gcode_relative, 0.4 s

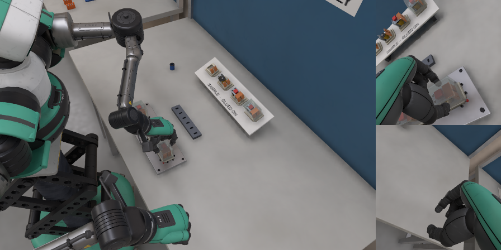R 376 -410 183, 0 0 -100, 96 26 0, 14, tips 15 26 124, 15 67 126, 7 44 74, -10 40 66, -21 39 59. L 401 -89 60, 1 1 -100, -94 -35 -2, 21, tips 14 -21 124, 15 -70 125, 6 -45 63, -10 -43 56, -22 -41 51. Base. Camera 361 -641 846, 13 62 -77, 98 -18 2

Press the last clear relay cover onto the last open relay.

T1 G91 G1 X0.0 Y0.0 Z0.0 A0.0 B0.0 C0.0 S13.6
T2 G91 G1 X-0.6 Y-0.4 Z11.9 A0.0 B0.0 C0.0 S6.0
